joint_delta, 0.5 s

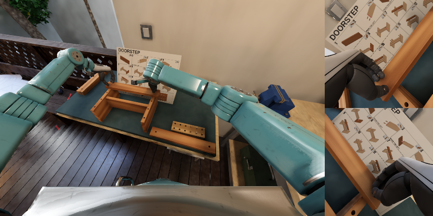R joints 73 0 -74 69 31 -79 66, 571 47 162, 2 2 -100, 100 1 2, 0, tips 15 43 120, 20 54 122, 4 58 122. L joints 69 35 -49 52 73 -62 -25, 643 318 166, 0 0 -100, -87 49 0, 18, tips 14 -30 124, 21 -62 125, 4 -64 125. Torso joints 407. Base. Head 0 52. Camera 107 -2 583, 63 0 -78, 0 -100 0

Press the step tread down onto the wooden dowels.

R501497503494502501495518t500489504i501509503m500506503 L502498502495500498496508t502504502i500495501m500498501 T499 B500500500 E500499
